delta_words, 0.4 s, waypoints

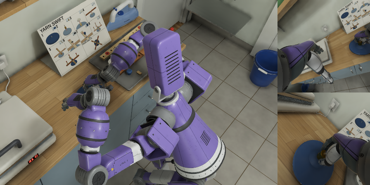R -142 1398 1046, 1 100 1, -93 0 37, 34, tips 14 22 124, 24 70 125, 6 71 126, -10 41 62. L -156 1130 741, 0 100 0, 87 0 -50, 96, tips 15 12 123, 21 -106 124, 4 -106 125, -13 -107 122. Base. Camera 1465, 6 80 60, 100 -8 0

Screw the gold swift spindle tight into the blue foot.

R right 1 up 1 away 1 tipnear 1 ccw 44 close 1t501501500i500499500m500500499r500499503 L right 0 B500500500
